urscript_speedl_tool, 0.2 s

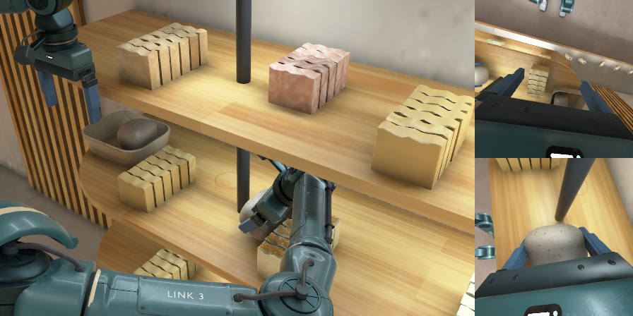R 43 635 798, -38 76 52, 59 -23 77, 94. L -309 430 845, 0 100 0, -82 0 57, 110. Camera 1653, 0 54 84, 100 0 0

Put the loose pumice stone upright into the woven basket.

speedl(in_tool([0.042, -0.015, -0.021, -0.29, 0.17, -0.32]), a=5) # right
rq_move(59) # right
speedl(in_tool([0.000, 0.000, 0.000, 0.00, 0.00, 0.00]), a=5) # left
rq_move(0) # left
